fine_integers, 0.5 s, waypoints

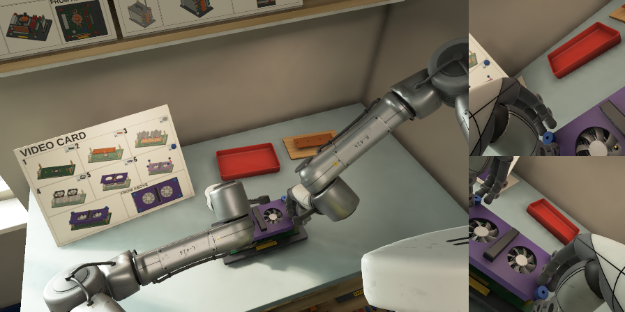R 528 -89 905, -1 1 -100, 100 3 -1, 19, tips 16 34 133, 26 68 135, 6 70 135, -12 46 61. L 602 95 904, 0 1 -100, -100 -4 0, 19, tips 16 -34 133, 26 -70 135, 7 -70 135, -11 -46 60. Base. Camera 33 224 1734, 67 -19 -72, -31 -95 -3
52769,-8860,90465,-21777,-22499,-29,1899,1588,3368,13306,2560,6820,13453,624,6952,13473,-1154,4648,6086,60151,9509,90411,-22577,21772,170,1911,1601,-3431,13275,2589,-6972,13455,660,-6951,13461,-1113,-4626,5980,0,0,0

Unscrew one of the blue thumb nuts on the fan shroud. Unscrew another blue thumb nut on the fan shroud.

52907,-8475,90415,-30412,-7952,-7,2278,1588,3169,13411,2559,6951,13511,622,6985,13473,-1128,4323,7023,60166,10018,90382,-7862,30405,32,2304,1501,-3131,13375,2590,-7071,13540,660,-7064,13571,-1106,-4310,7015,2,-1,-4
